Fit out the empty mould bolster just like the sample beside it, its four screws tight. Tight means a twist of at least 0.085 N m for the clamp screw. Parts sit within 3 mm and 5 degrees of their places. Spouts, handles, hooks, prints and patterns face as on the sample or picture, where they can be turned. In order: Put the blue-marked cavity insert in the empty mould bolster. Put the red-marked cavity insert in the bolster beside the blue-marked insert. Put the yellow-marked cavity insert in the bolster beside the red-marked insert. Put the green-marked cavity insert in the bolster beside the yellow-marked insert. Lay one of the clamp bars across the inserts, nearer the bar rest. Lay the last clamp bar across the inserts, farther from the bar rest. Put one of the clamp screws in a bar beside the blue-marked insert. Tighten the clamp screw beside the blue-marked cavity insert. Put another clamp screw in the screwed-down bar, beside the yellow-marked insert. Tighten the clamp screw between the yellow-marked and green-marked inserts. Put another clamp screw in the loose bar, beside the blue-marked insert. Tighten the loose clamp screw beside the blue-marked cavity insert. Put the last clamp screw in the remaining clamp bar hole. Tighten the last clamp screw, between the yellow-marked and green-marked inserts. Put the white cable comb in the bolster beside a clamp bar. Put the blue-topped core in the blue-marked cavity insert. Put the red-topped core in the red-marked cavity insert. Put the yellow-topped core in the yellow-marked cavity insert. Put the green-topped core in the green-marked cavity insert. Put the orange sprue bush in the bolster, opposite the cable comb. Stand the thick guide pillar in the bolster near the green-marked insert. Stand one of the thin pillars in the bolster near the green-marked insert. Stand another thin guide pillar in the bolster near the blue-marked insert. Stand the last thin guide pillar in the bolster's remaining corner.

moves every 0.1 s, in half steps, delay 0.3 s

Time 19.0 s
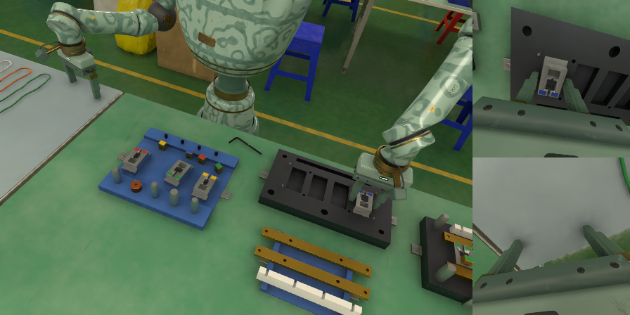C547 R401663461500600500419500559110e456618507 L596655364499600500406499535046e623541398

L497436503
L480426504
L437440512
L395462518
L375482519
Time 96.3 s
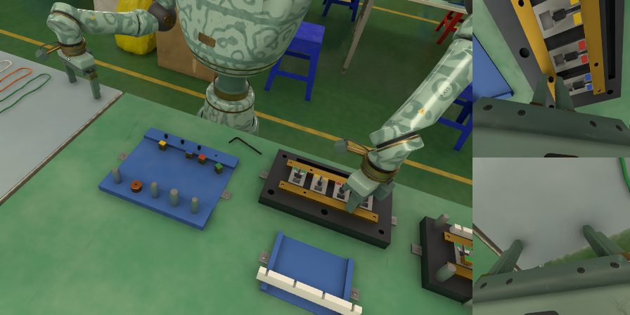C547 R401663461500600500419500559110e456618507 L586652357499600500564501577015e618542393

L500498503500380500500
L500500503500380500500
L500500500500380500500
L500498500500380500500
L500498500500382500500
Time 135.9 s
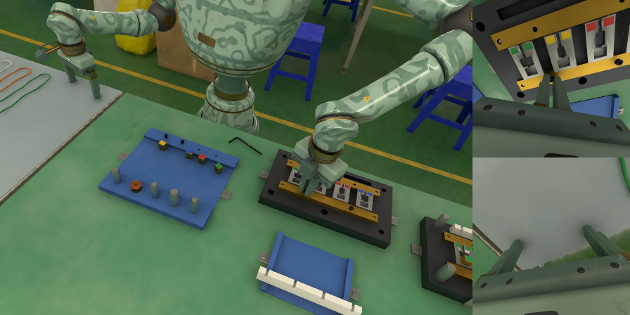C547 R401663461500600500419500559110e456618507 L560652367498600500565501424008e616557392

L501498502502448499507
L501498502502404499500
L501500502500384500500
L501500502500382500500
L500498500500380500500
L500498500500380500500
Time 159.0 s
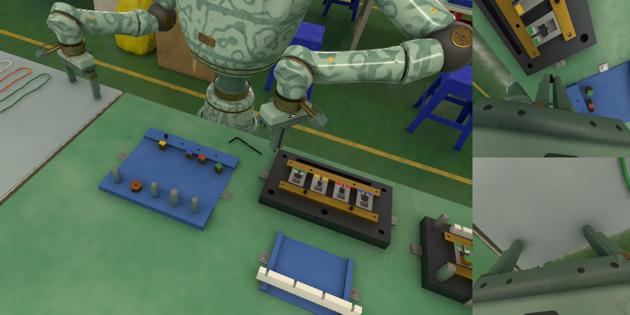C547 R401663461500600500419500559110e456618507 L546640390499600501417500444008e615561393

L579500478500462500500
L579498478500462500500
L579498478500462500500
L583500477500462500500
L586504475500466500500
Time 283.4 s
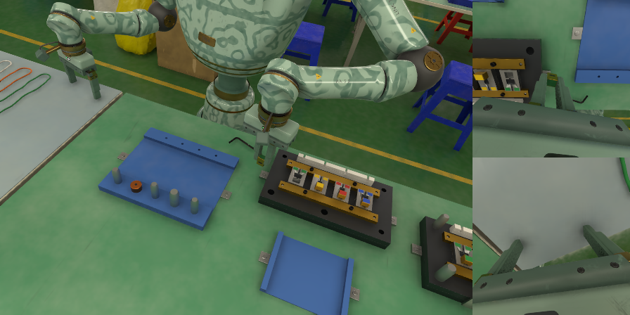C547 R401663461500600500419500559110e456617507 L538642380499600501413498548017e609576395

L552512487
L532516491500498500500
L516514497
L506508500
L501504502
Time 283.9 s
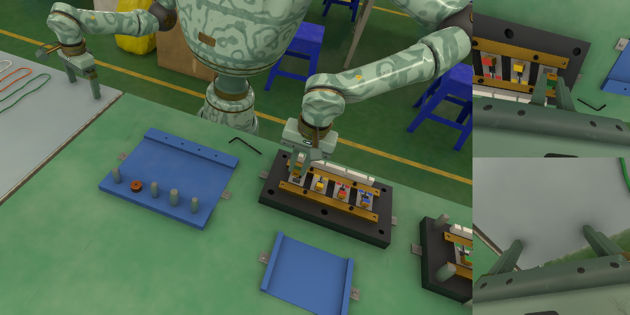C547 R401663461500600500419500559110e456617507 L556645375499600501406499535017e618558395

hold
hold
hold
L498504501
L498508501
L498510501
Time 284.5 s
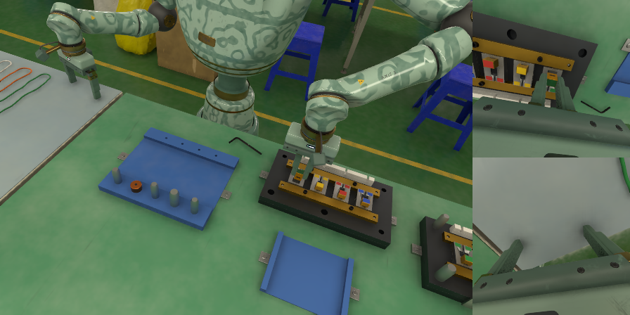C547 R401663461500600500419500559110e456617507 L556646375499600501406499535017e618558395

L500508500
L500506500
L500506500
L500508500
L500508500
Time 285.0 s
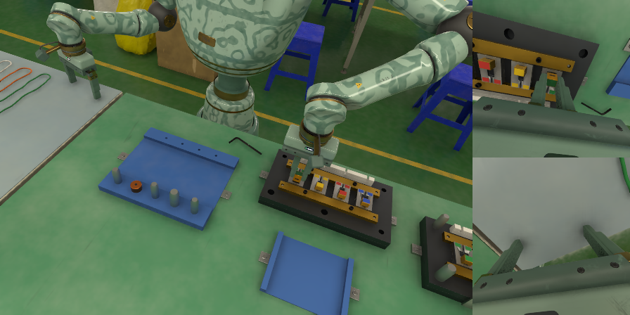C547 R401663461500600500419500559110e456617507 L556649375499600501406499535017e618561396

L501506502
hold
hold
L500506500
L500512500
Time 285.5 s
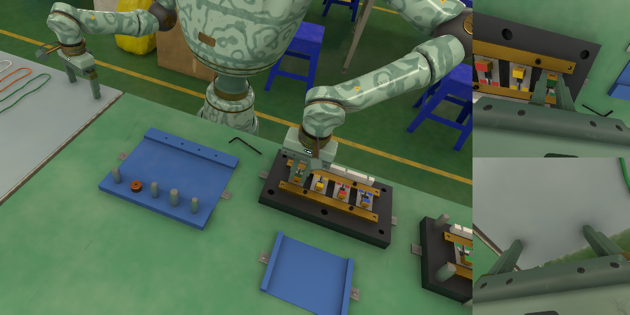C547 R401663461500600500419500559110e456617507 L556650375499600501406499535017e617562397

L500516500
L501514502e496520508
L501514502
L501512502
L501508502
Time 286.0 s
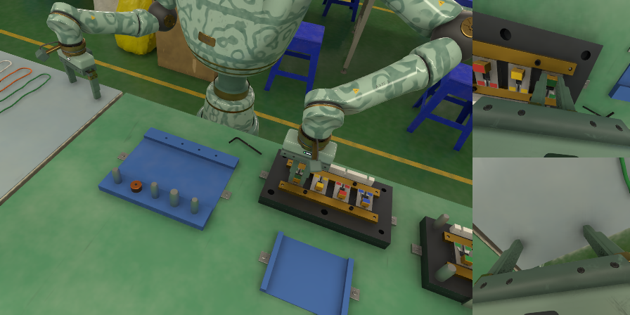C547 R401663461500600500419500559110e456617507 L556652375499600501406499535017e617564398

L501502502
hold
hold
hold
L500498500
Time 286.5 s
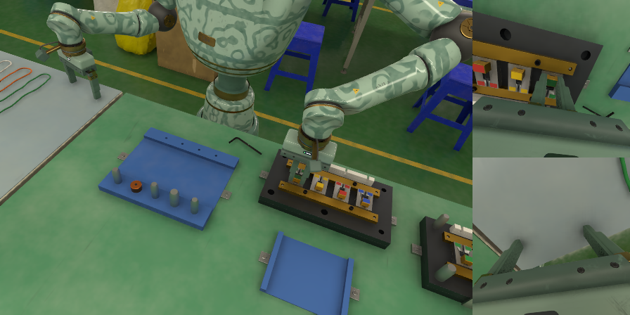C547 R401663461500600500420500559110e456617507 L556652375499600501406499535017e617564398

hold
hold
hold
L500500500500500500519
hold
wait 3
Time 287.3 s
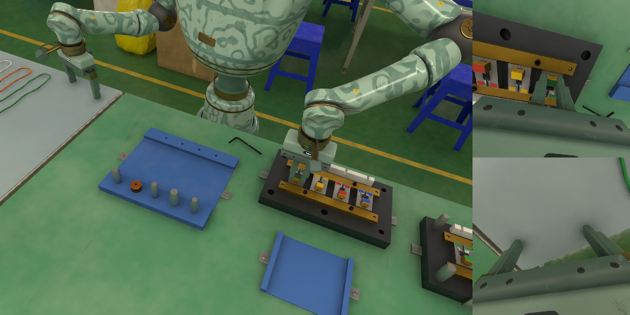C547 R401663461500600500419500559110e456617507 L556652375499600501406499535032e617564398

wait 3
L501494502
L501478502
L497456500
L486434499
L463428497
L422450495
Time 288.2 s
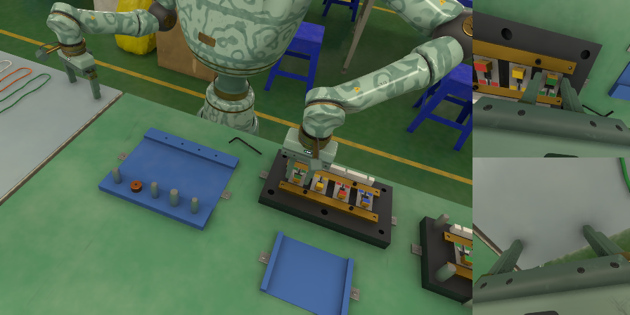C547 R401663461500600500419500559110e456617507 L556648375499600501406499535036e618560396

L386474489
L365488486
L362494485500500500500
L365498488
L368498489
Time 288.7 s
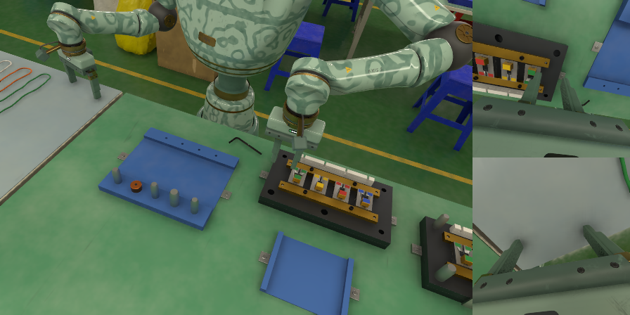C547 R401663461500600500419500559110e456617507 L537635374499600501406499535036e604578391

L369498487
L369500487e368528489
L369502487e368520499
L370504489e370508505
L373510489e373500513
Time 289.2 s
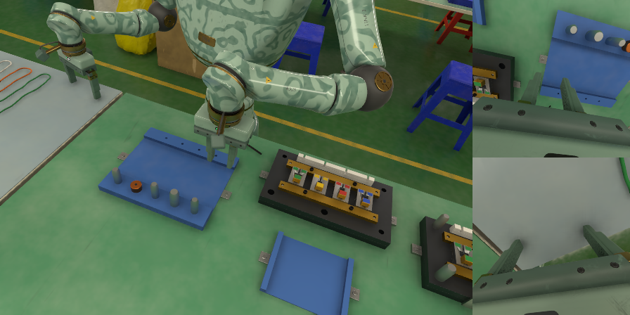C547 R401663461500600500419500559110e456617507 L501635370500600501406499535036e567590384

L384522490
L409538491
L437546493497500503500
L465548496
L485540497
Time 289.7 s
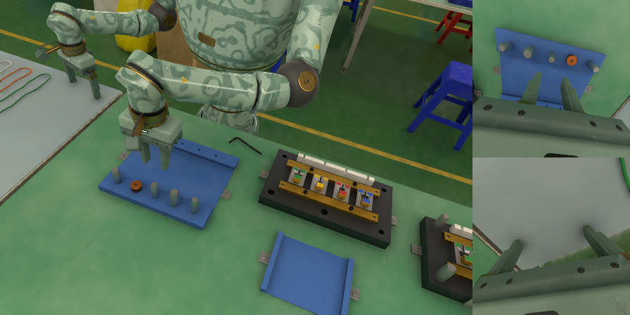C547 R400663461500600500419500559110e456617507 L467638367500600502406500535036e534590387

L497528500
L503516500
hold
hold
hold
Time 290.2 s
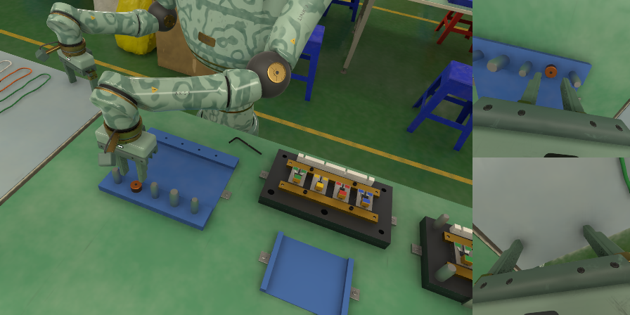C547 R401663461500600500419500559110e456617507 L460648366500600500407499536036e529590391

L500514500
L500528500
L500536500
L500534500
L501526502
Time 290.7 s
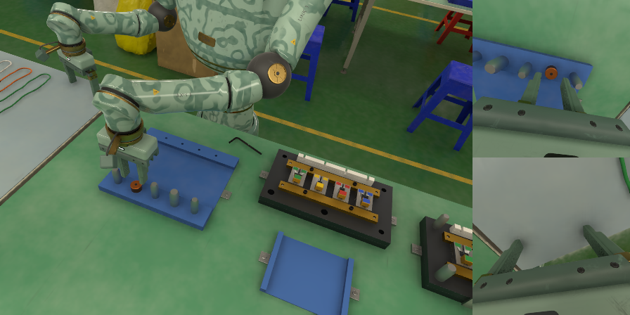C547 R401663461500600500419500559110e456617507 L460650366499600500406499535036e528591391

L501516502
L500508500
L500502500
hold
hold
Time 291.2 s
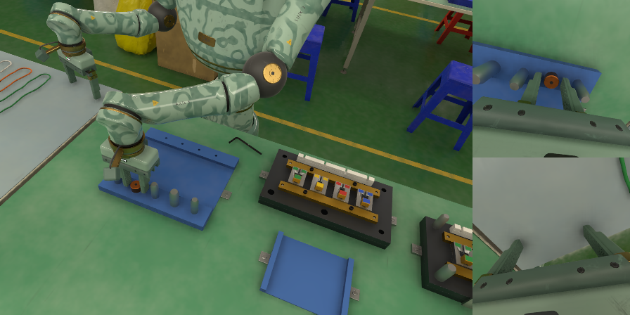C547 R401663461500600500419500559110e456617507 L460657366499600500406499535036e527591393

L500498500500500500464
hold
hold
hold
hold
hold
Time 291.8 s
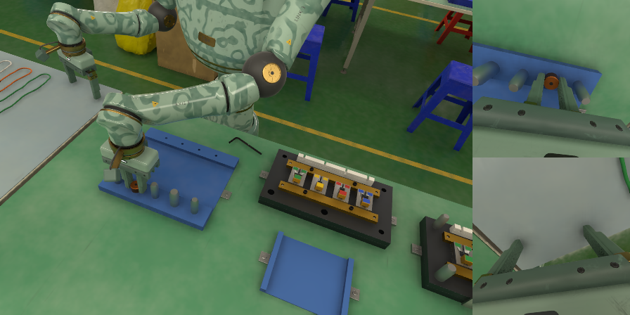C547 R400663461500600500419500559110e456617507 L460657366499600500406499535025e527591393

L501484502
L501464502
L503440500
L512424498
L541424496
L573438493
L597460491
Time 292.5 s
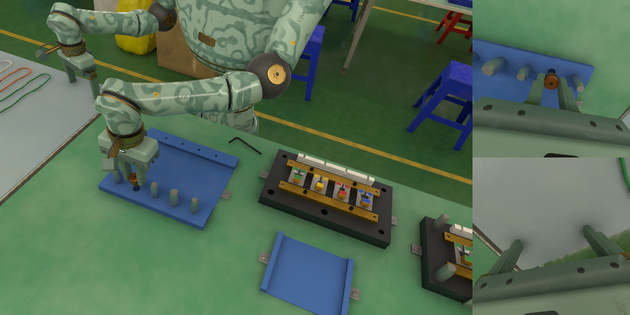C547 R400663461500600500419500559110e456617507 L461646366499600500406499535025e530590390

L607478491
L612490490
L612496490
L612500490
L610500491
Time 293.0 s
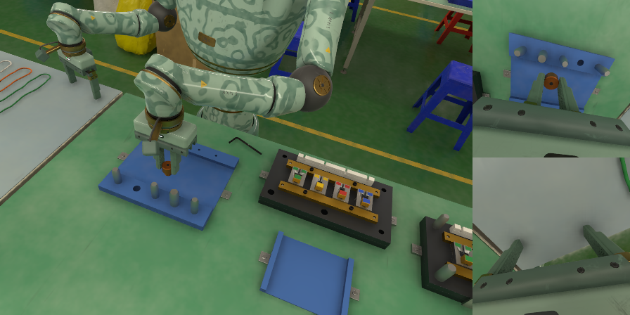C547 R401663461500600500419500559110e456617507 L485636364499600500407499536025e555592384

L612500490
L612500490
L612500490e599470521
L612498490e596466527
L610498491
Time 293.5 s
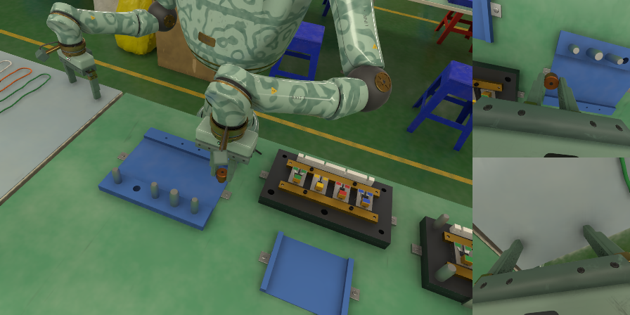C547 R401663461500600500419500559110e456617507 L515636361499600500406499535025e584587386

L610500491
L610500491
L609502489
L607510491e563416522
L602518490e547422518
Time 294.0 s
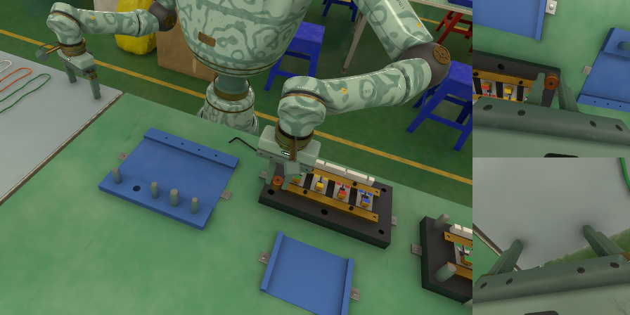C547 R401663461500600500419500559110e456617507 L545636358499600500406499535025e609573393

L583532493e529446512
L561544495
L537544498
L517536499
L504522502
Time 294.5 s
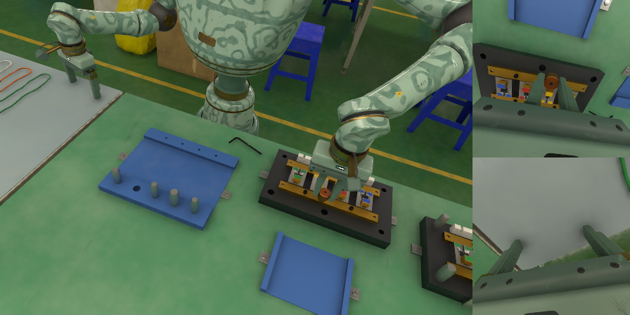C547 R401663461500600500420500559110e456617507 L569643356499600500406499535025e620557398

L501510502
L501504502
hold
hold
L500504500
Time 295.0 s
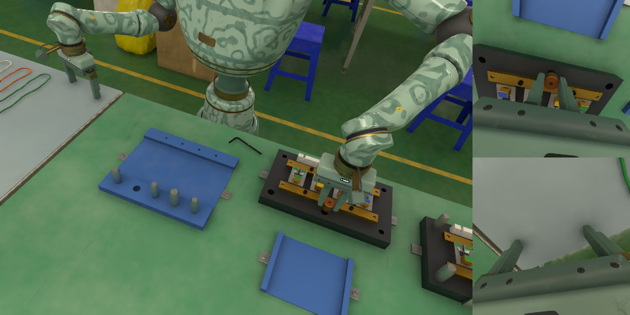C547 R401663461500600500419500559110e456617507 L571649355499600500406499535025e620562399

L500508500
L500508500
L498506501
L498506501
L500506500
L501508502
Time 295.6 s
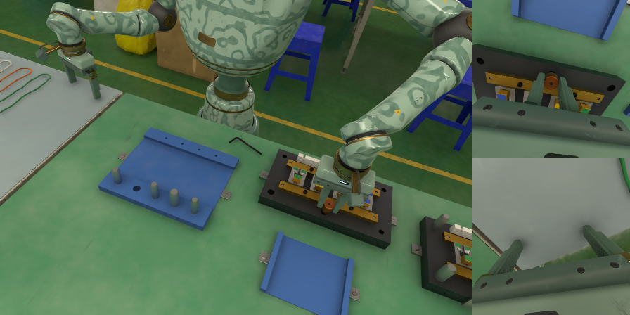C547 R401663461500600500419500559110e456617507 L571651355499600500406499535025e619564400

L501508502
hold
hold
L501504502
hold
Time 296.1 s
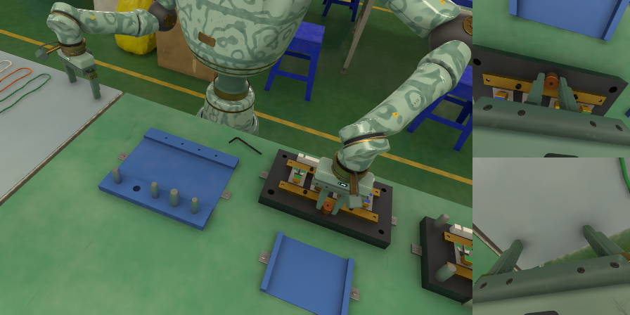C547 R401663461500600500419500559110e456617507 L571652355499600500406499535025e619566400

hold
L501508502
L501512502
L501516502
L501518502
L501520502
L501520502
hold
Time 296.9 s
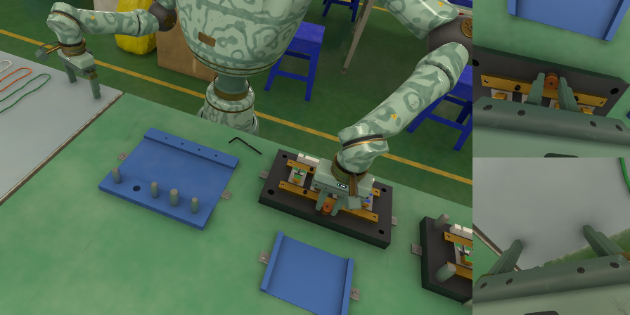C547 R400663461500600500419500559110e456617507 L571654355499600500406499535025e618567401

hold
L501508502
L501502502
hold
hold
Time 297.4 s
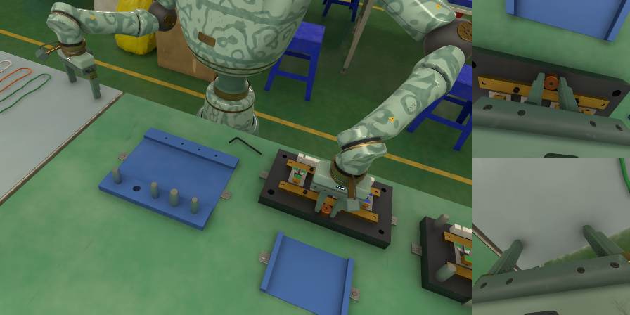C547 R401663461500600500419500559110e456617507 L571655355499600500406499535025e618568401

hold
L501502502500500500511
hold
hold
hold
hold
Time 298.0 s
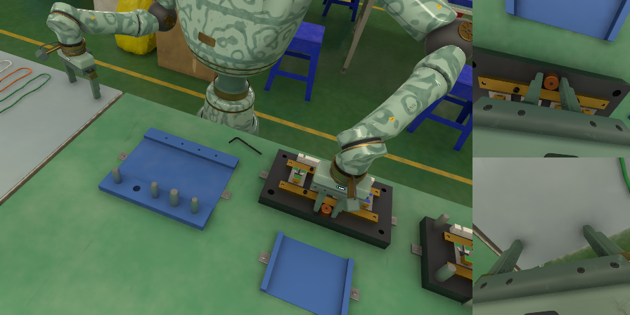C547 R401663461500600500419500559110e456618507 L571655355499600500406499535036e618568401

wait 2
L500498500
L500490500
L500476500
L497458500
L492438499e509440482
L467430501
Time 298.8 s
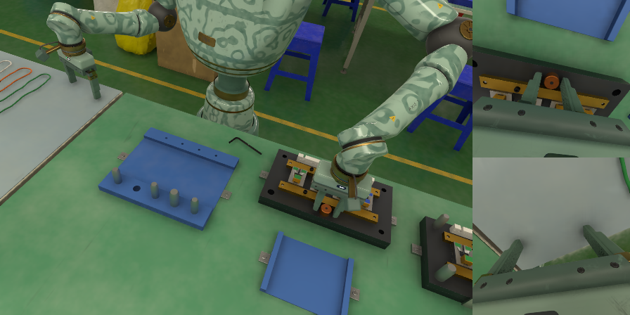C547 R401663461500600500419500559110e456617507 L571653355499600500406499535036e619566400

L433432504
L406450503
L390472503
L381488501
L378494501
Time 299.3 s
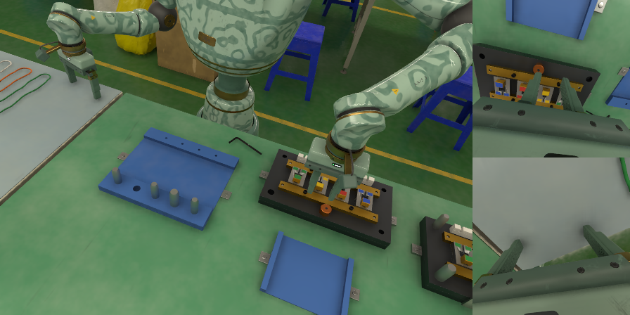C547 R401663461500600500419500559110e456617506 L558637356499600500406499535036e616561395

L375498501
L376498502e393562470
L376498502e389550473
L379500502e387536478
L382500503e389526483
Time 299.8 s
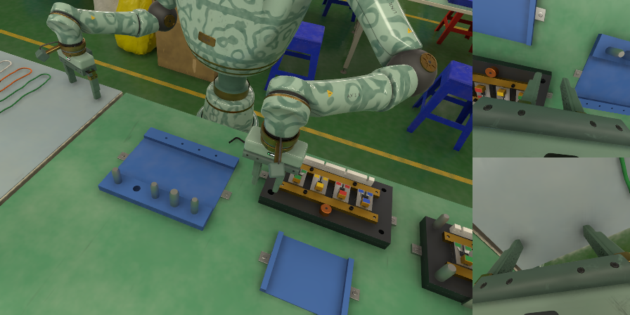C547 R401663461500600500419500559110e456617507 L525635356500600501406499535036e591583387

L385502503
L396508504
L413514503
L436518502
L460522499
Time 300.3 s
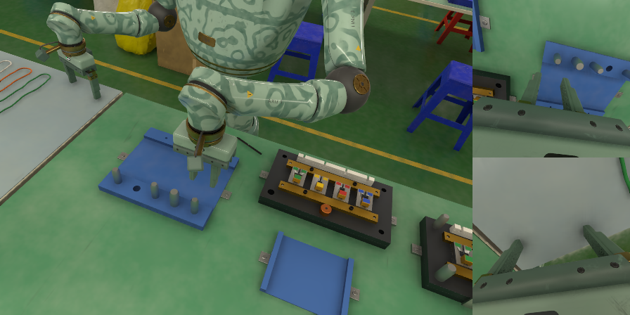C547 R400663461500600500419500559110e456618507 L494636357500600500407500536036e561590382

L480522501
L493516501
L500508500
L503504500501500502500
hold
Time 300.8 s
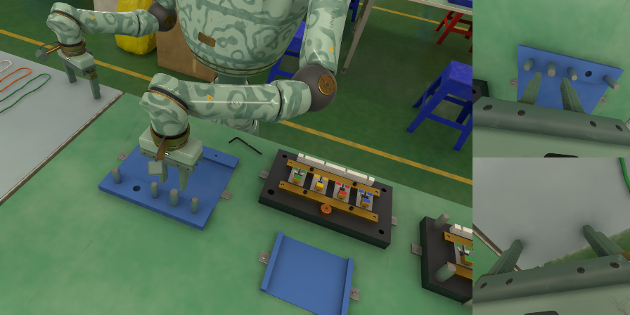C547 R401663461500600500419500559110e456618507 L483641357500600500407500535036e551591384

hold
L500498500
hold
hold
hold
L498498501
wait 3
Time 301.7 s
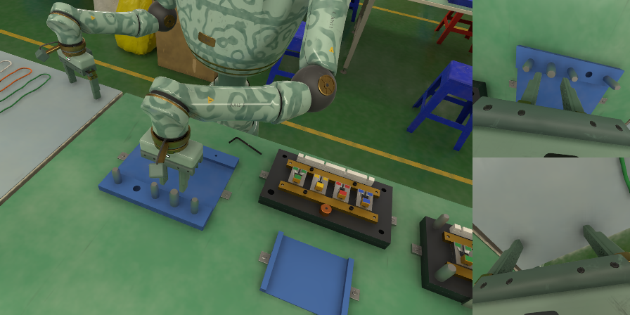C547 R401663461500600500419500559110e456618507 L483641357499600501407499535036e551591384

L501520502500500500497
L501540502
L500550500
L500550500
L501540502
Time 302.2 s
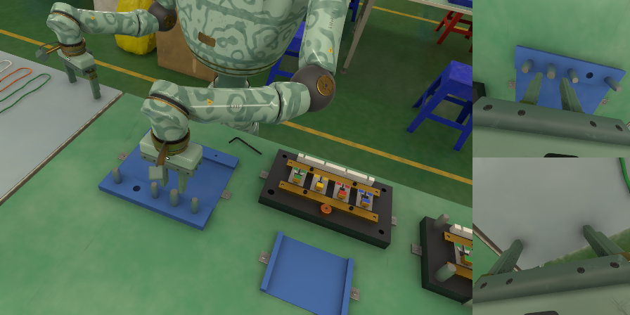C547 R401663461500600500419500559110e456618507 L483645357499600501407499535033e550593385

L501526502
L500512500
hold
hold
hold
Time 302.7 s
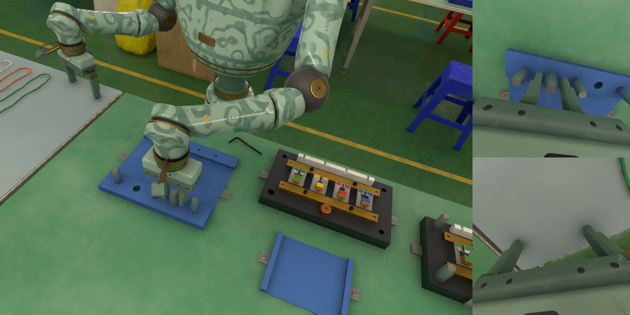C547 R401663461500600500419500559110e456618507 L483655357499600501406499535033e549595388

L501498502500500500467
hold
hold
hold
hold
hold
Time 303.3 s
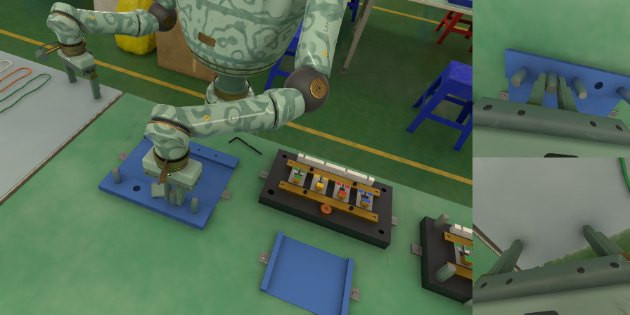C547 R401663461500600500419500559110e456618507 L483655357499600501407499535021e549595388

L500484500
L500464500
L500442500
L510428502
L540430508
L574442513
L598464517e597492497
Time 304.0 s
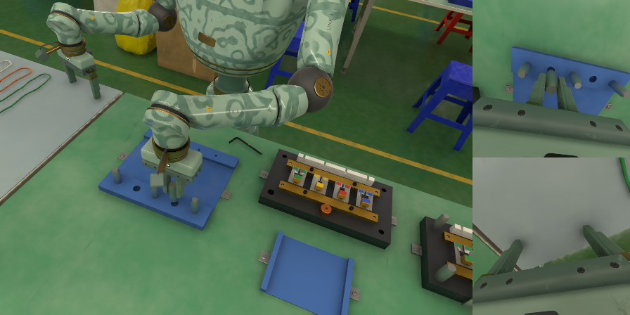C547 R400663461500600500419500559110e456618507 L484644358499600501407499536021e552592385

L606482520
L609494521
L609498521
L609502521
L608508519
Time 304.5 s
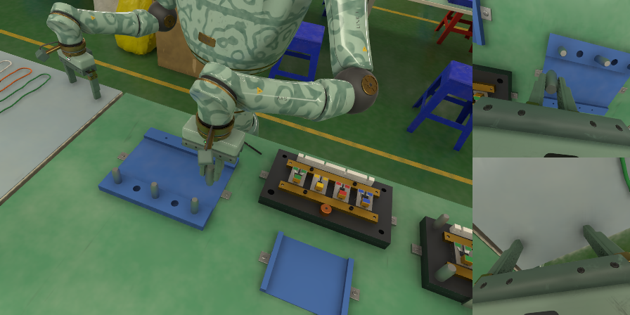C547 R401663461500600500419500559110e456618507 L508635362499600500407499536021e578589385

L599518518e592466538
L587526516
L562534511
L536536506
L515528503
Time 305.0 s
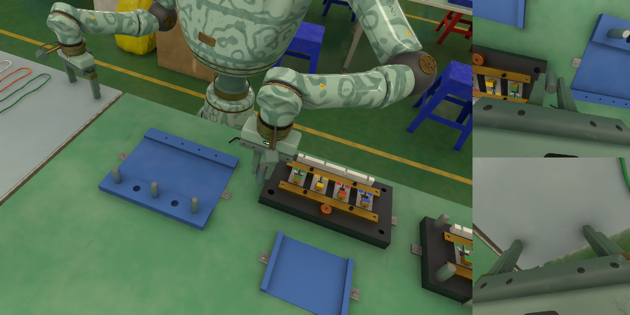C547 R401663461500600500419500559110e456617507 L535639367499600501406498535021e603580393

L504518502
hold
hold
hold
L498504501
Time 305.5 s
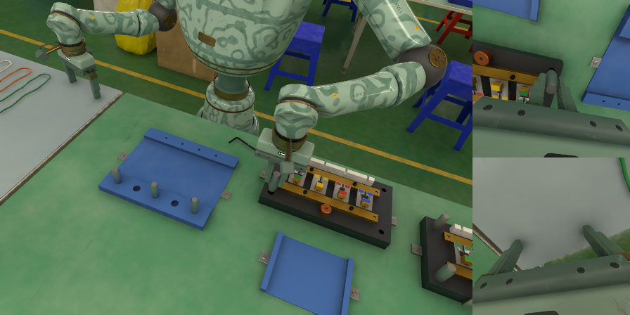C547 R401663461500600500419500559110e456617507 L540646368499600501406499535021e606580396

L498508501
L498508501
L500508500
L500508500
L501506502
L501506502
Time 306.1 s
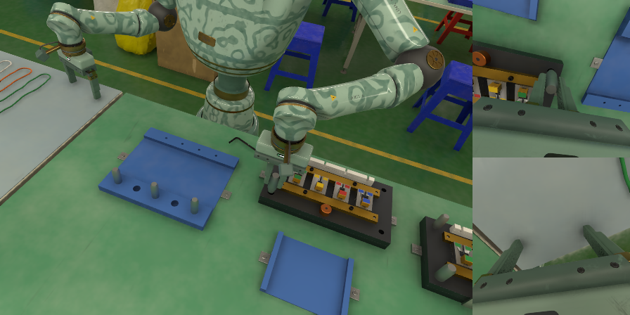C547 R401663461500600500419500559110e456617506 L540647368499600501406499535021e606581397

L500508500
hold
hold
L500506500
hold
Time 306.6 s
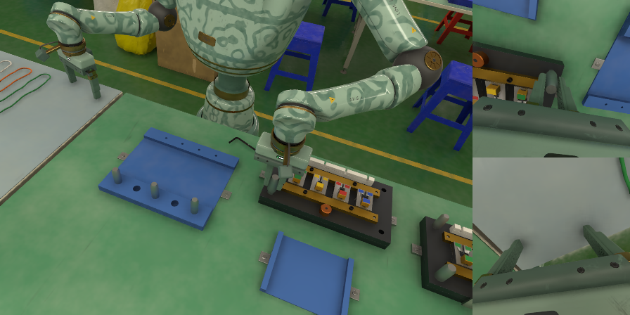C547 R401663461500600500419500559110e456617506 L540649368499600501406499535021e605582397

hold
L500500500
L498494501
L498488501
L498484501
L498484501
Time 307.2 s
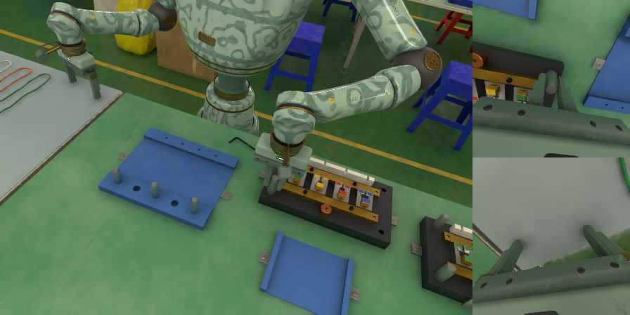C547 R401663461500600500419500559110e456617507 L540649368499600501406499535021e606582397

L500492500
hold
hold
hold
hold
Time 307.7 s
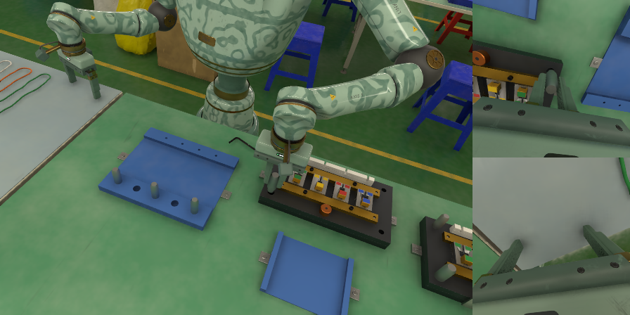C547 R400663461500600500419500559110e456617507 L540647368499600501406499535021e606581396

L501500502
L501504502
L500506500
L500508500
L500510500
L501510502
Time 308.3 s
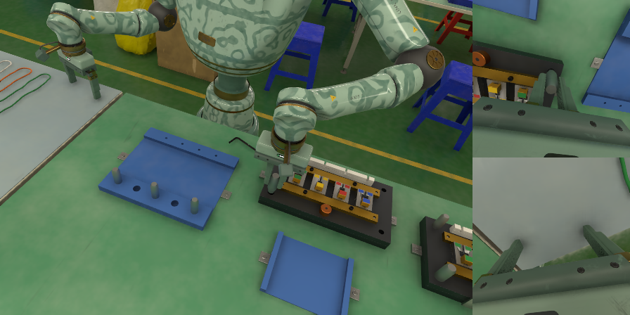C547 R401663461500600500419500559110e456617506 L540648368499600501406499535021e606581397

L500510500
hold
hold
L500512500
L500516500
L500516500
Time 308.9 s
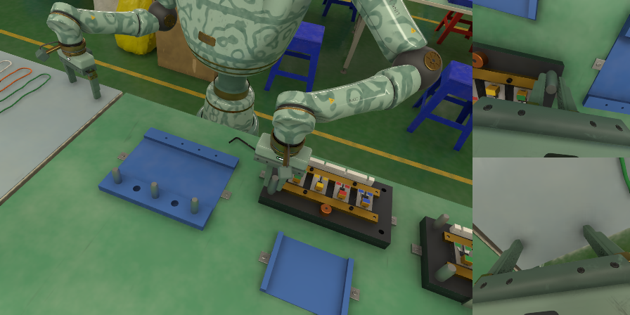C547 R401663461500600500419500559110e456617506 L540649368499600501406499535021e605582397

L500520500
L500522500
L500524500
hold
hold
